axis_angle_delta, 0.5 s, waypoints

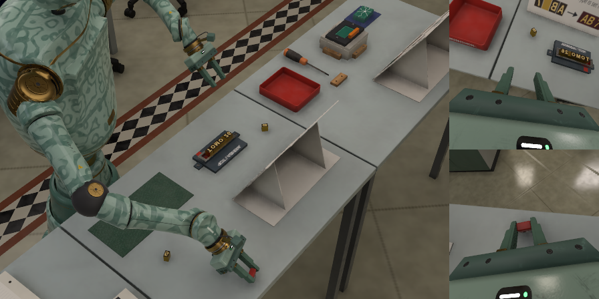R 661 -410 30, 70 -13 -70, -19 -98 0, 27. L 432 283 108, 64 -30 -70, -42 -91 0, 43. Base. Camera 772 -1332 1474, -13 68 -72, 98 18 -1

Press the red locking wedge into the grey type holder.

right position: 0.0 0.0 1.8; rotation: -0.55 0.82 0.17 0.1; gripper: 0.0
left position: 0.0 0.0 0.0
base: 0.0 0.0 0.0
